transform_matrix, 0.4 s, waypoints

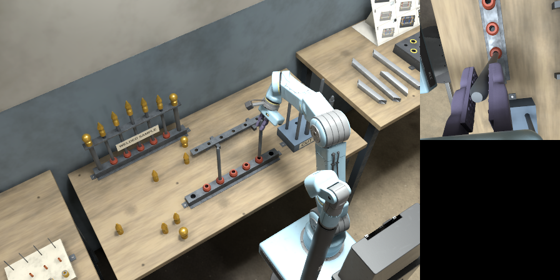R 475 16 272, -1 47 -88, 100 3 1, 13. Base. Camera -380 672 1562, 55 -28 -79, -52 -85 -6
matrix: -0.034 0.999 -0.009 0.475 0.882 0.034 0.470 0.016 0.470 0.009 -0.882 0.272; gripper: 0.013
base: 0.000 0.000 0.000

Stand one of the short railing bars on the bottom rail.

matrix: -0.033 0.999 -0.011 0.474 0.881 0.034 0.471 0.017 0.471 0.006 -0.882 0.260; gripper: 0.000
